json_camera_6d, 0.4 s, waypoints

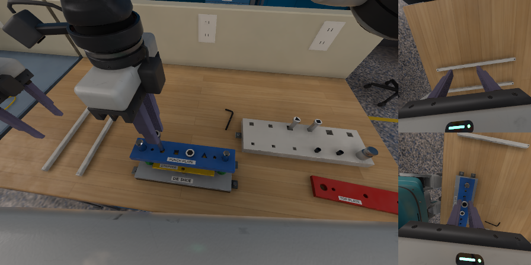R -94 0 320, 1 56 83, 13 -82 55, 21. L -449 -28 453, 0 56 83, 14 -82 55, 73. Camera 449, 0 -56 -83
{"right": {"position": [-0.094, 0.000, 0.320], "rotation": [-0.991, -0.108, 0.080, 0.134, -0.822, 0.553], "gripper": 0.021}, "left": {"position": [-0.449, -0.028, 0.453], "rotation": [-0.990, -0.116, 0.079, 0.141, -0.823, 0.551], "gripper": 0.073}}

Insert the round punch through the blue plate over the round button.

{"right": {"position": [-0.095, 0.009, 0.334], "rotation": [-0.991, -0.108, 0.079, 0.134, -0.823, 0.551], "gripper": 0.000}, "left": {"position": [-0.450, -0.028, 0.453], "rotation": [-0.990, -0.116, 0.079, 0.140, -0.823, 0.551], "gripper": 0.073}}
